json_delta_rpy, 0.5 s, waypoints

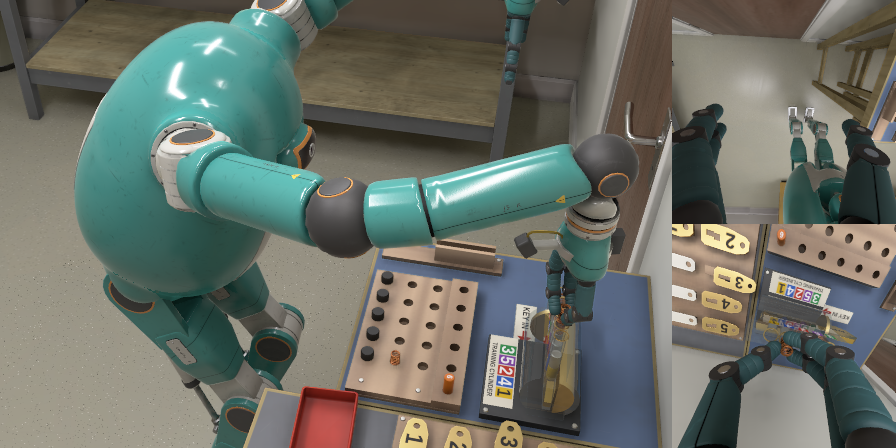R 609 -348 162, -1 3 -100, -31 95 3, 2, tips 0 -11 145, 12 7 146, -12 10 147. L 495 223 203, 0 0 -100, 0 -100 0, 126, tips 0 75 145, 12 -74 147, -12 -74 147. Base. Camera 492 -1180 974, -17 74 -65, 98 22 0

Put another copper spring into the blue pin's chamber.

{"right": {"position": {"x": -0.4, "y": 2.0, "z": -6.0}, "rotation": {"roll": 0.0, "pitch": -0.1, "yaw": 0.0}, "grip": 0.00, "thumb": {"thumb_x": 0.0, "thumb_y": 5.2, "thumb_z": -1.9}, "index": {"index_x": 0.0, "index_y": -2.8, "index_z": -0.7}, "middle": {"middle_x": 0.0, "middle_y": -6.7, "middle_z": -2.7}}, "left": {"position": {"x": -0.1, "y": -0.4, "z": 0.0}, "rotation": {"roll": 0.0, "pitch": 0.1, "yaw": 0.0}}, "base": {"forward": -0.2, "left": -0.3, "turn_left": 0.0}}
